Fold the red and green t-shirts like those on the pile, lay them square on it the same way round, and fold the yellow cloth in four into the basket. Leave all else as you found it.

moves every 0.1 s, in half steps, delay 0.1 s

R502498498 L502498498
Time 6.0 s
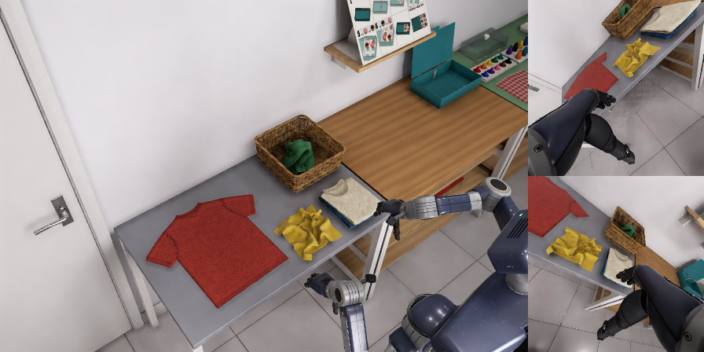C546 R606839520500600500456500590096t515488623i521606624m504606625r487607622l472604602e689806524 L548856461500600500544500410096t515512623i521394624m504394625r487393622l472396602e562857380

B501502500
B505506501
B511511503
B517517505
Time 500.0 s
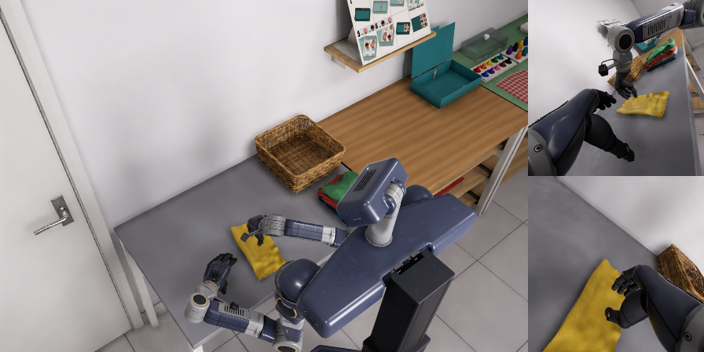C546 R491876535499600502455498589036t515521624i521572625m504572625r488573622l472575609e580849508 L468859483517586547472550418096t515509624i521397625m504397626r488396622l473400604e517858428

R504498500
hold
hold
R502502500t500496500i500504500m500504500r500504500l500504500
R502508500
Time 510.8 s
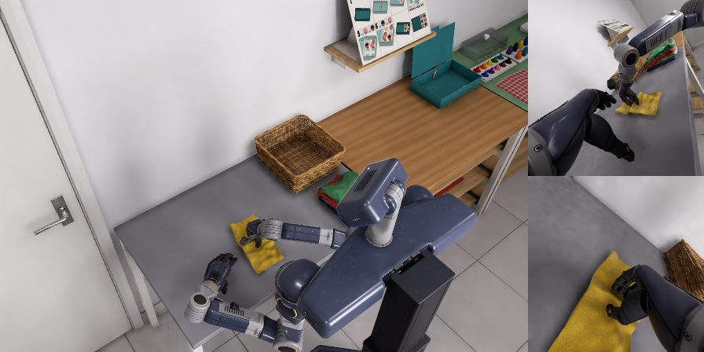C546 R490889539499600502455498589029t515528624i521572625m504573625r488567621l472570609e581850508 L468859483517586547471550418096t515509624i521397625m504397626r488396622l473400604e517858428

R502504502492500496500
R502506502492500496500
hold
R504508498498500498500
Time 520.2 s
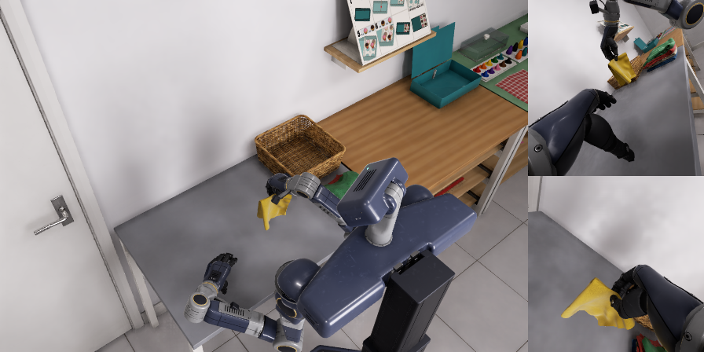C546 R512834551488598516441480579000t516546620i521561624m504562624r488559621l472561609e587847517 L468859483517586547471550418096t515509624i521397625m504397626r488396622l473400604e517858428

R561486536504490502500
R561488536504490502500
R561490536502490502500
R561492536502492502500
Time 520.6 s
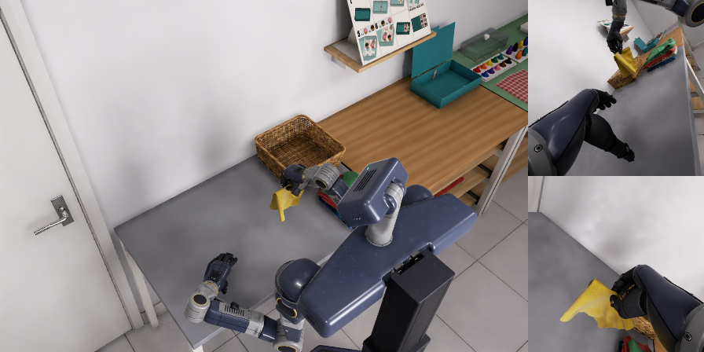C546 R525831560485597517436477573000t516547620i521561624m504562624r488559621l472561609e594849516 L468859483517586547471550418096t515509624i521397625m504397626r488396622l473400604e517858428

R555496532502494502500e532504499
R547496528502494500500
R533498519
R522498511500498500500
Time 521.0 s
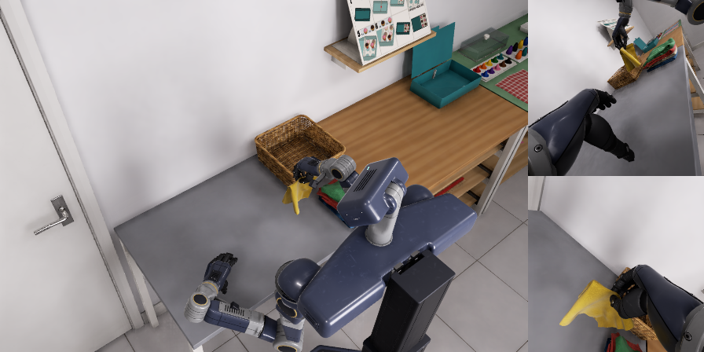C546 R536830567483597518433475570000t516547620i521561624m504562624r488559621l472561609e600850516 L468859483517586547471550418096t515509624i521397625m504397626r488396622l473400604e517858428

R510500504500498500500
hold
hold
hold
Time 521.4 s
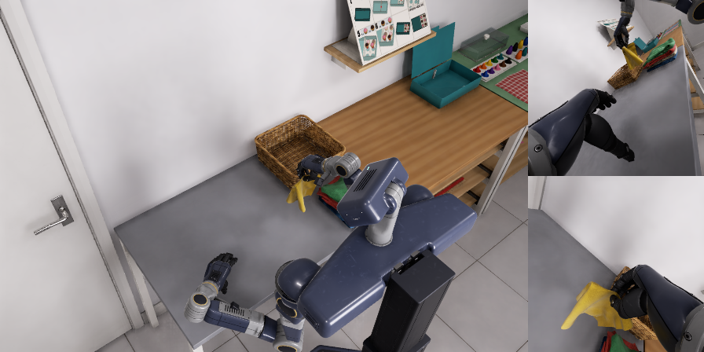C546 R537830568483597518432476569000t517547620i521561624m504562624r488559621l472561609e600850516 L468859483517586547471550418096t515509624i521397625m504397626r488396622l473400604e517858428

hold
hold
R500498496
hold
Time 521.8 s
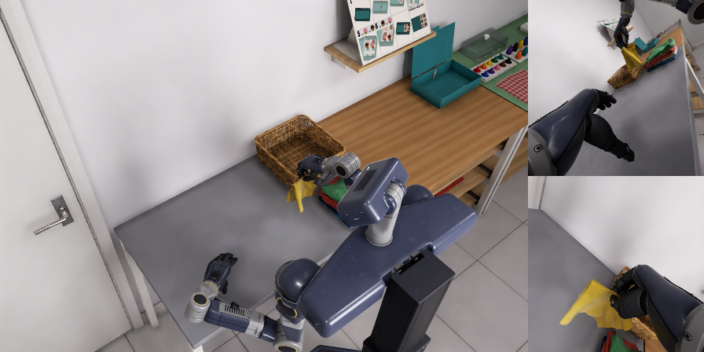C546 R537830568483597518432476569000t517547620i521561624m504562624r488559621l472561609e600850516 L468859483517586547471550418096t515509624i521397625m504397626r488396622l473400604e517858428

hold
hold
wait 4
R502492498e500494500 L502492498e500494502
R502478498e500478500 L502478498e500478502
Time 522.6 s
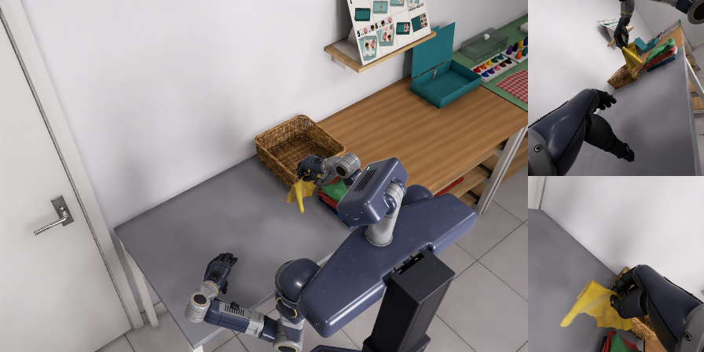C546 R537830568483597518432476569000t517547620i521561624m504562624r488559621l472561609e600850516 L468859483517586547471550418096t515509624i521397625m504397626r488396622l473400604e517858428

R502462498e500464500 L500462498e500464502
R502454498e500456504 L500454498e498458502
R500454498e500456504 L502454498e498458502
R500462500e500460498 L502462498e502458500
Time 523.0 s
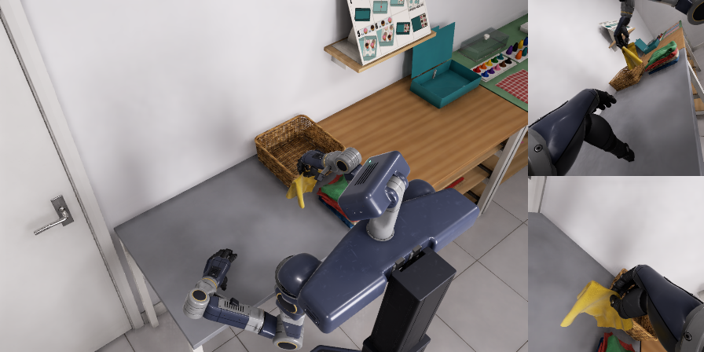C546 R537822568483597518432475569000t517547620i521561624m504562624r488559621l472561609e600841517 L468850483517586547471550418096t515509624i521397625m504397626r488396622l473400604e516849428

R502476500e500474494 L500478500e502472498
R502492498 Le502490500
L502498498
hold
